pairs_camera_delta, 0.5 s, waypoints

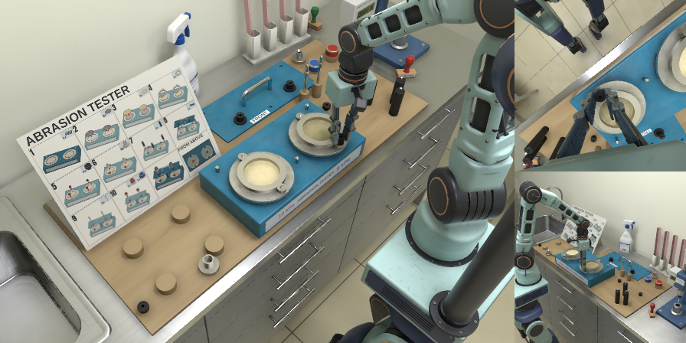R 208 -94 1205, -1 65 76, -93 27 -25, 22. Base. Camera 1002, 1 -65 -76

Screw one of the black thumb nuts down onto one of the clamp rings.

position x=+0 y=+3 z=+3 rotation rx=-0.5 ry=+32.5 rz=+37.8 grip=-21 | base forward=+0 left=+0 turn_left=+0.0
